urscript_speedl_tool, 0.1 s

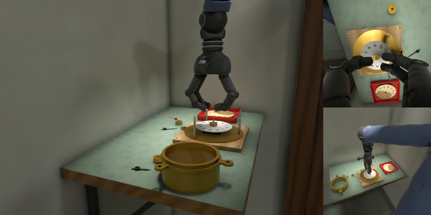R 147 187 723, 0 100 1, -82 -1 57, 18, tips 0 -21 159, 15 20 160, -15 19 161. Base. Camera 279, -1 23 97, 100 3 0

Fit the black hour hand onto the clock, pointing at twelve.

speedl(in_tool([0.220, 0.101, -0.010, 0.02, -0.02, -1.39]), a=5)
rq_move(227)
set_thumb([0.000, 0.010, -0.015])
set_index([0.000, -0.013, -0.010])
set_middle([0.000, -0.018, -0.015])
set_base([0.000, 0.000, 0.00])
